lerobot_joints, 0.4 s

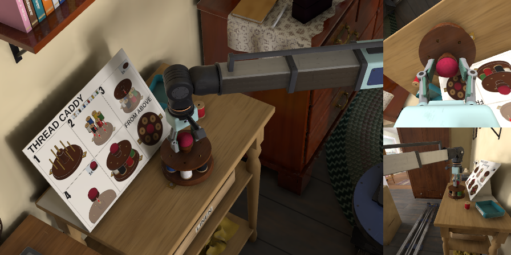R joints 48 96 157 157 0 -96 66, 563 -574 867, 0 0 -100, 91 -41 0, 54. Torso joints 528. Camera 1448 109 2207, -53 -39 -75, -53 85 -7
{"j1.pos": 48.2, "j2.pos": 95.7, "j3.pos": 156.8, "j4.pos": 156.8, "j5.pos": 0.0, "j6.pos": -95.8, "j7.pos": 65.8, "grip.pos": 56, "t1.pos": 527.5}

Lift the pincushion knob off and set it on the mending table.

{"j1.pos": 48.2, "j2.pos": 95.7, "j3.pos": 156.9, "j4.pos": 156.9, "j5.pos": 0.0, "j6.pos": -95.8, "j7.pos": 123.3, "grip.pos": 56, "t1.pos": 527.5}
